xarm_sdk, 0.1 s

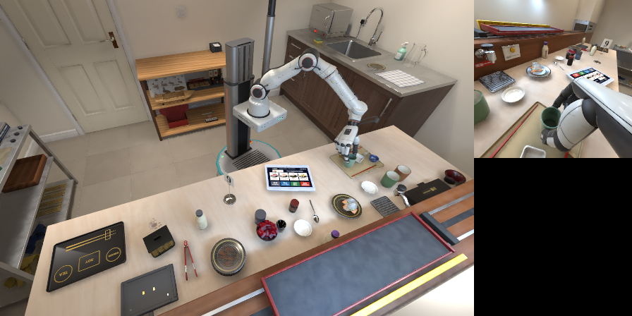R 732 145 68, 43 0 -90, 0 -100 0, 31, tips 21 28 176, 22 100 178, 9 61 96, -14 57 86, -30 57 78. Base. Camera 999 -948 985, -54 43 -72, 62 78 0
arm.set_servo_cartesian([732.4, 145.4, 68.3, 179.8, -25.8, 0.0])
arm.set_gripper_position(191)
arm.move_thumb(21.5, 28.4, 176.4)
arm.move_index(21.8, 99.6, 177.7)
arm.move_middle(9.2, 60.9, 96.0)
arm.move_ring(-13.7, 57.3, 86.2)
arm.move_little(-29.7, 57.3, 77.9)
base.move(0.0, 0.0, 0.0)

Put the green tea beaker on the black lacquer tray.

arm.set_servo_cartesian([732.2, 145.5, 74.1, 179.8, -25.8, 0.0])
arm.set_gripper_position(98)
arm.move_thumb(22.5, 44.1, 173.5)
arm.move_index(23.6, 84.4, 174.1)
arm.move_middle(9.2, 60.9, 92.0)
arm.move_ring(-13.7, 58.3, 82.2)
arm.move_little(-29.7, 57.3, 74.9)
